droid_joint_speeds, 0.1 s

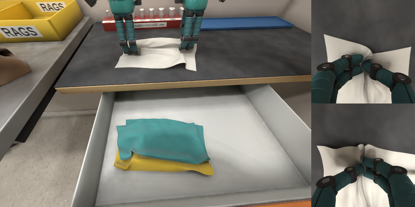R joints 77 38 -69 77 79 -86 -126, 519 -123 856, -2 -1 -100, -100 0 2, 0, tips 0 -6 142, 12 6 144, -12 6 144. L joints 79 29 -69 75 -102 86 59, 505 45 857, -1 -1 -100, 100 -2 -1, 0, tips 0 7 141, 12 -7 143, -12 -7 144. Torso joints 485. Base. Head -4 56. Camera 179 -5 1029, 56 -4 -83, -7 -100 0

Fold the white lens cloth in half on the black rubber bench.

[-0.01, -0.01, -0.01, -0.02, -0.01, 0.01, -0.01, 1.00, 0.000, -0.022, 0.012, 0.000, 0.013, 0.006, 0.000, 0.019, 0.016, -0.02, -0.01, -0.01, -0.03, -0.01, -0.02, -0.02, 1.00, 0.000, 0.046, 0.021, 0.000, -0.033, 0.019, 0.000, -0.027, 0.017, 0.000, 0.000, 0.000, 0.00, 0.00, 0.00]
